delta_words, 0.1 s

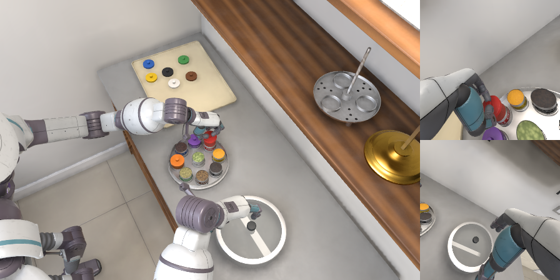R 62 1082 402, 0 100 0, 92 0 40, 119, tips 21 -14 152, 30 130 154, 6 130 155. L -3 1265 840, 6 100 4, -91 7 -40, 2, tips 24 -41 133, 27 -70 135, 9 -55 79. Base. Camera 1353, 0 84 54, 100 0 0

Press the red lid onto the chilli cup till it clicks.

R right 0 tipaway 0 L down 10 near 2 tipaway 0 close 2t501493498i501506497m500500500 B500500500
